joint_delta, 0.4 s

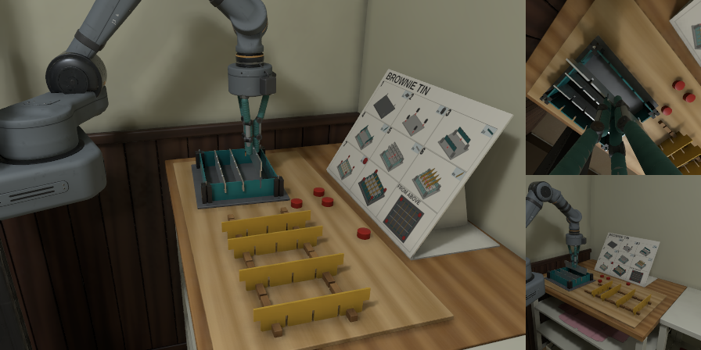R joints -47 69 29 103 -15 57 74, 509 -21 97, 0 0 -100, 93 -36 0, 7. Torso joints 727. Base. Camera -9 -873 470, 50 77 -41, 84 -54 0

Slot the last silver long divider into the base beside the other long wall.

R492507505508505478508493
